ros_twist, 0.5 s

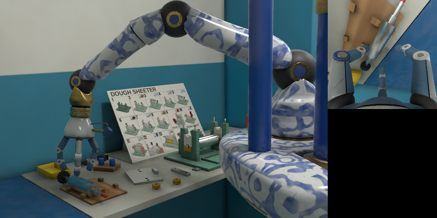R 241 582 82, -8 12 -99, -54 83 14, 66, tips 0 -41 147, 35 21 147, -36 21 147. Base. Camera -837 508 407, 97 -17 -15, -18 -98 -3

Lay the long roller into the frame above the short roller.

twist: {linear: {x: -0.003, y: 0.002, z: -0.040}, angular: {x: 0.00, y: 0.00, z: 0.00}}
gripper: {position: 0.067}
thumb: {thumb_x: 0.000, thumb_y: 0.000, thumb_z: 0.000}
index: {index_x: 0.000, index_y: 0.000, index_z: 0.000}
middle: {middle_x: 0.000, middle_y: 0.000, middle_z: 0.000}
cmd_vel: {linear: {x: 0.000, y: 0.000}, angular: {z: 0.000}}
